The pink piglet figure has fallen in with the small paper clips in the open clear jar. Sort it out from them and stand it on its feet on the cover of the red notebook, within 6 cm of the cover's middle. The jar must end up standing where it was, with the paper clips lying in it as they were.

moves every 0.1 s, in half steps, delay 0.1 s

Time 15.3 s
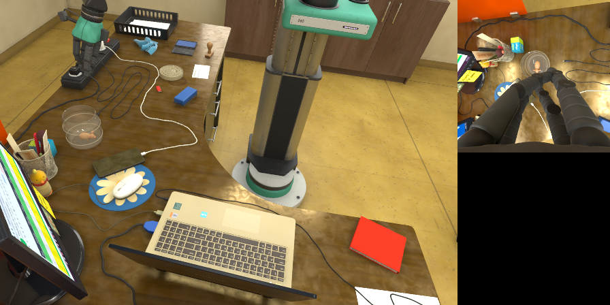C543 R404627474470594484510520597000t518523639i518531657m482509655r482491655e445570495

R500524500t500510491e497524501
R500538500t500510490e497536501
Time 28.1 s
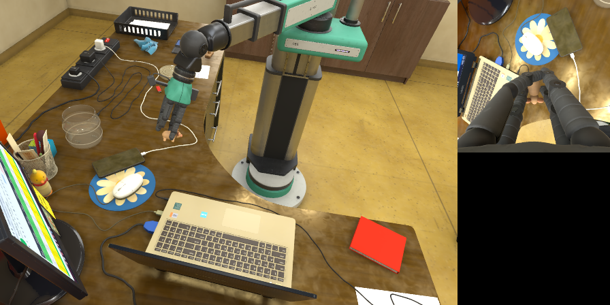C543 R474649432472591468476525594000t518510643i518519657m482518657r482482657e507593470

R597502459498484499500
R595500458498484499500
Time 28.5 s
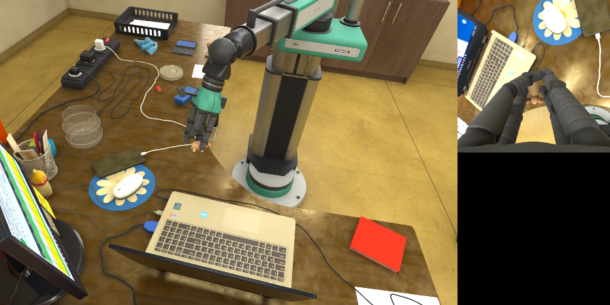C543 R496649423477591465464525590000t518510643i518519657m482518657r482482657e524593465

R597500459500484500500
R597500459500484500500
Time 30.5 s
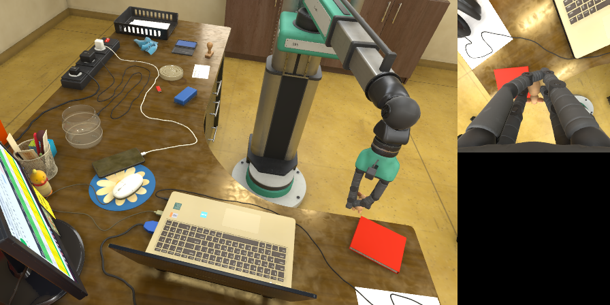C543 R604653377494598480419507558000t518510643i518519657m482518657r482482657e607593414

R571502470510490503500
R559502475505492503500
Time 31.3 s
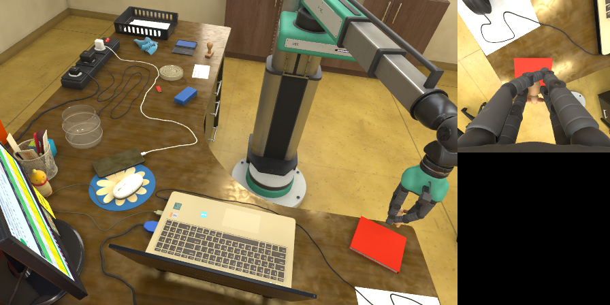C543 R624654368493599488414500551000t518510643i518519657m482518657r482482657e625593400

hold
hold
R500504500
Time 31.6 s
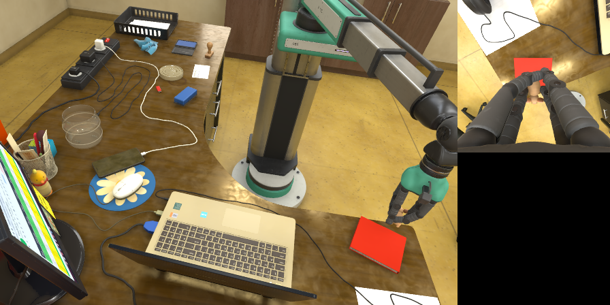C543 R624654368493599488414500551000t518509643i518519657m482518657r482482657e625593400

R500514500e502514501
R500528500e502528501
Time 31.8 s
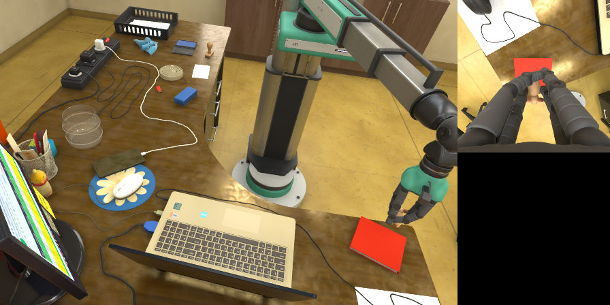C543 R624654368493599488414500551000t518509643i518519657m482518657r482482657e625593400

R500542500e500538500
R500552500e498544499
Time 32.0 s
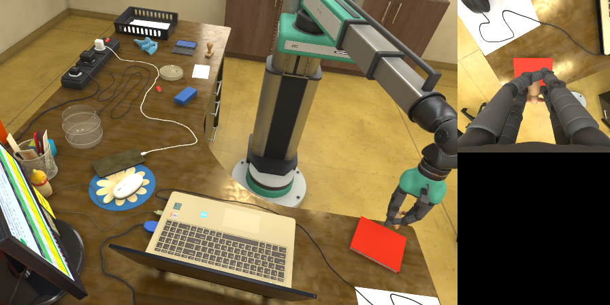C543 R624657368493599488414500551000t518509643i518519657m482518657r482482657e625596400

R500558500e499544497
R500554500e500544500
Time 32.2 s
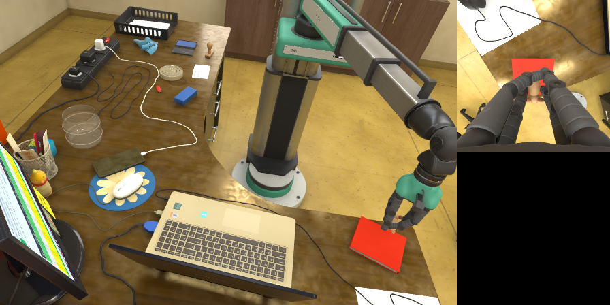C543 R624662368494599488414500551000t518509643i518519657m482518657r482482657e625601400

R500554500e500542500
R500556500e500544500
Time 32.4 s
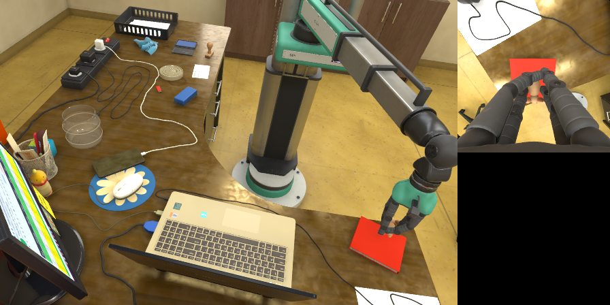C543 R624667368494599489414500551000t518510643i518519657m482518657r482482657e625606400

R500556500e500544500
R500556500e500544500
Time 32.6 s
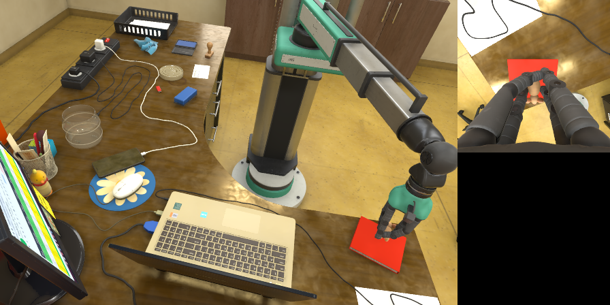C543 R624672368494599489414500551000t518510643i518519657m482518657r482482657e625611400

R500554500e500544500
R500548500e501542503
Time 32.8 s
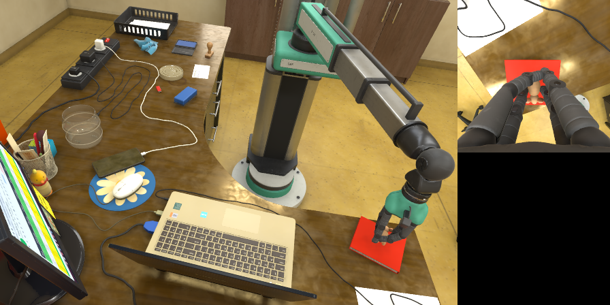C543 R624677368494599489414500551000t518510643i518519657m482518657r482482657e625616400

R500534500e503534504
hold
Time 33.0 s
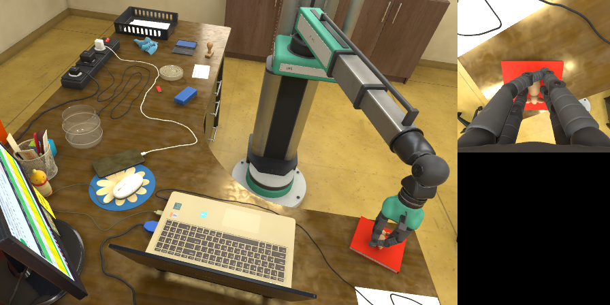C543 R624682368494599488414500551000t518510643i518519657m482518657r482482657e625621400

hold
hold
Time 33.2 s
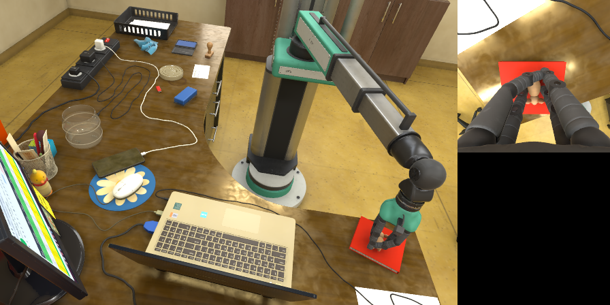C543 R624684368493599488414500551000t518510643i518519657m482519657r482482657e625623400

hold
Rt500506495
Rt500501498i500495499m500500499r500499500
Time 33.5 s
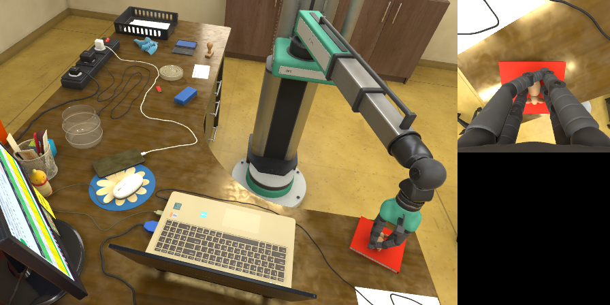C543 R624684368493599488414500551000t518510643i518519657m482519657r482482657e625623400

Rt500478507i500513500m500516500r500483500
Rt500448510i500536497m500537496r500463496
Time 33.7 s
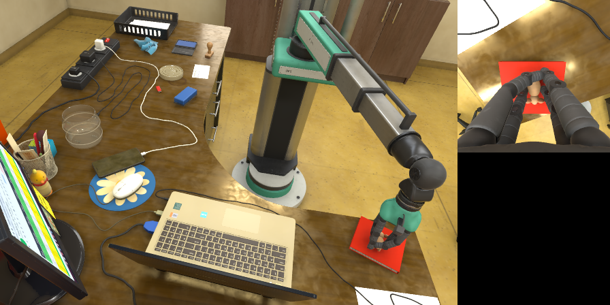C543 R624684368493599488414500551000t518509643i518519657m482519656r482481657e625623400

Rt500425504i500547493m500549491r500452492
Ri500544489m500542490r500455489
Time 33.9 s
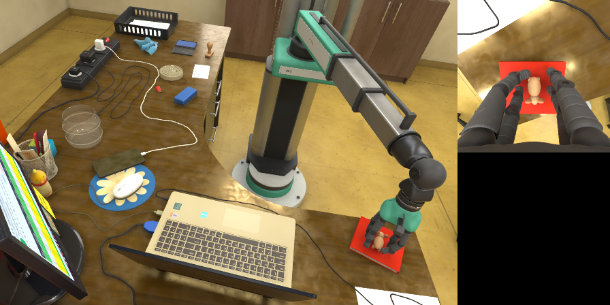C543 R624684368493599488414500551048t518475652i518539657m482540656r482464658e625623400

Rt500465493m500525492
hold
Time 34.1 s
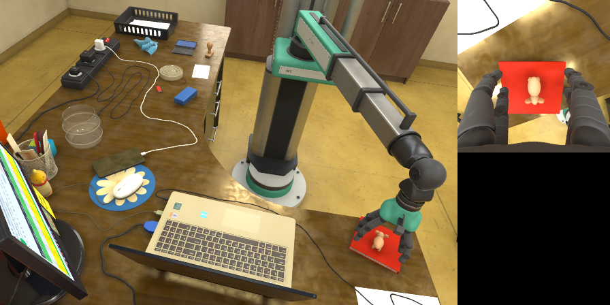C543 R624684368493599488414500551114t518435650i518565651m482567649r482437653e625623400

hold
Rt500497499
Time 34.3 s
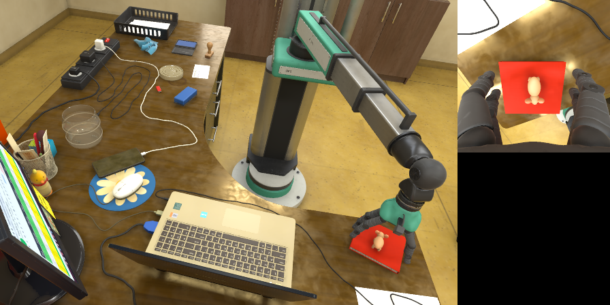C543 R624684368493599488414500551126t518427647i518573647m482573647r482428648e625623400

R498498499t500499500
R498490499e500490500
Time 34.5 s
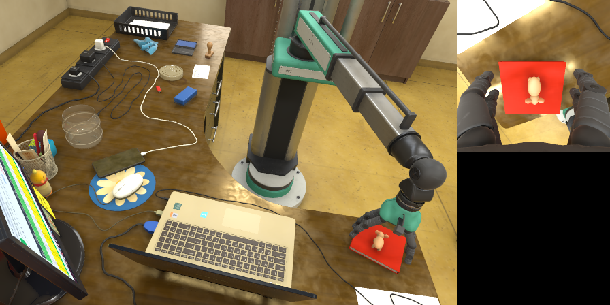C543 R624684368493599488414500551126t518425646i518574647m482574647r482427647e625623400

R500476500e501476503
R502460501e503464504
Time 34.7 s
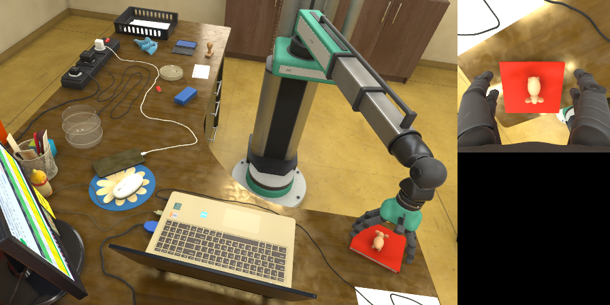C543 R624682368493599488414500551126t518425646i518574647m482574647r482427647e625622400

R499448502e503456504
R499442502e502456505
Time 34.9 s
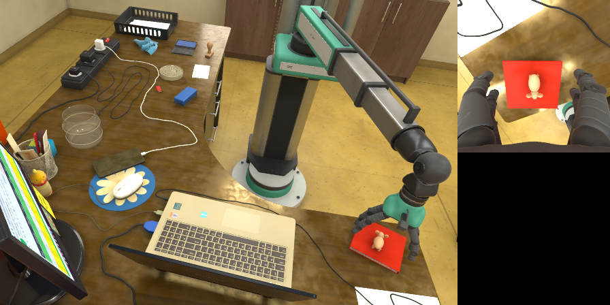C543 R624678368493599488414500551126t518426646i518574647m482574647r482427647e625618400

R500444500500500500500e503456504
R501442498e502458501
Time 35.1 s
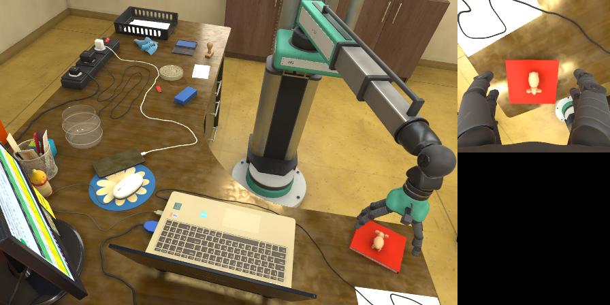C543 R624672368493599487414500551126t518426646i518574647m482574647r482427647e625613401

R500444500e500456500
R500446500e500456500
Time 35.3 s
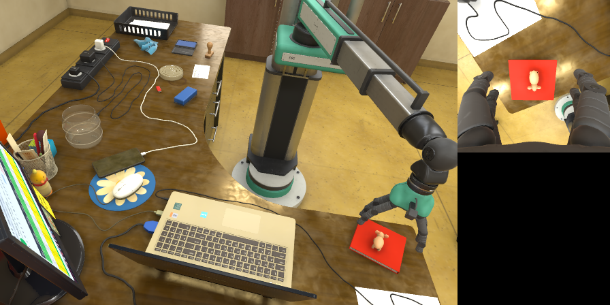C543 R624667368493599487414500551126t518426646i518574647m482574647r482427647e626608401

R500446500e500458500
R500450500e499456497
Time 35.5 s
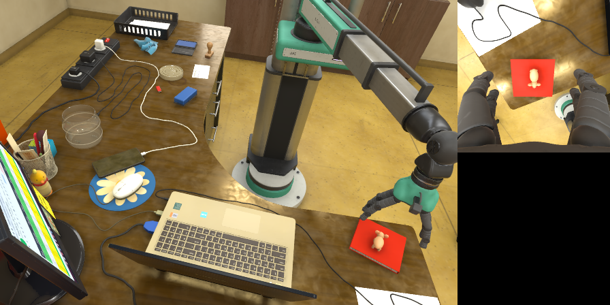C543 R624662368493599487414500551126t518426646i518574647m482574647r482427647e626603401

R500462500e499462497
hold
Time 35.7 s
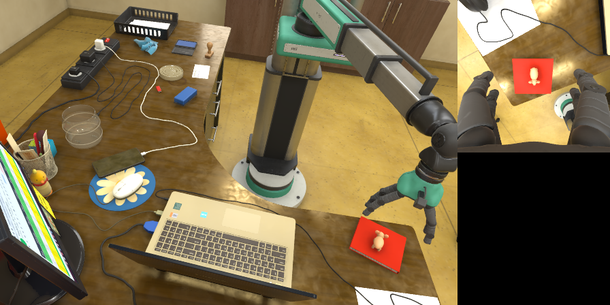C543 R624658368493599487414500551126t518426646i518574647m482574647r482427647e626598401

hold
R500502500
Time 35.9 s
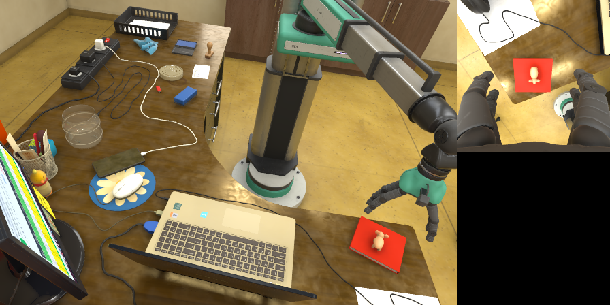C543 R624656368493599488414500551126t518426646i518574647m482574647r482427647e625595400

hold
hold
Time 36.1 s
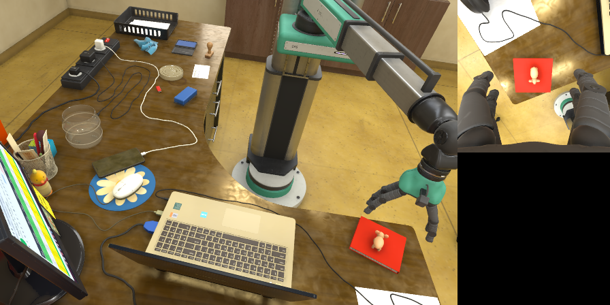C543 R624656368493599488414500551126t518426646i518574647m482574647r482427647e625596400

hold
hold
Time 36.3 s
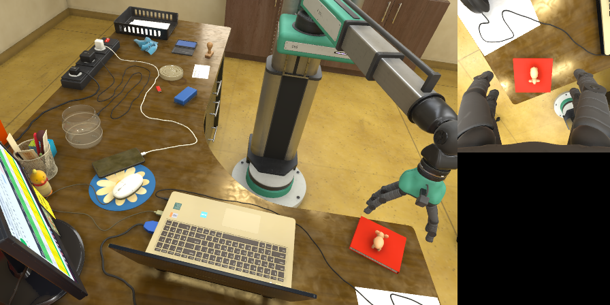C543 R624656368493599488414500551126t518426646i518574647m482574647r482427647e625596400

hold
hold
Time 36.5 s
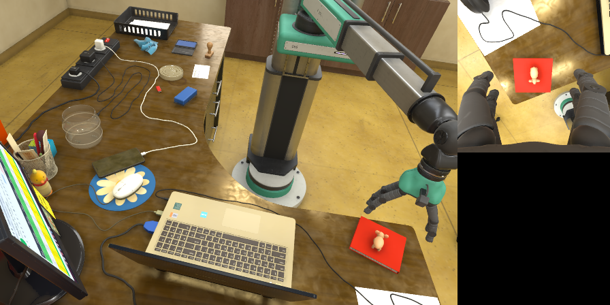C543 R624656368493599488414500551126t518426646i518574647m482574647r482427647e625596400

hold
hold
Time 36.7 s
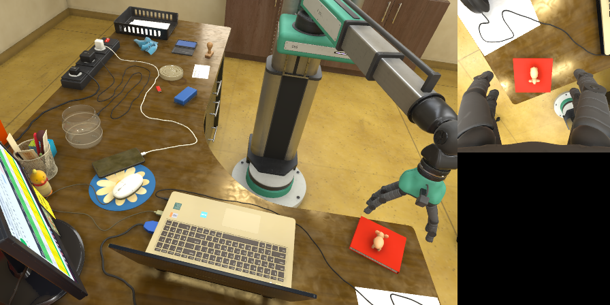C543 R624656368493599488414500551126t518426646i518574647m482574647r482427647e625596400

done
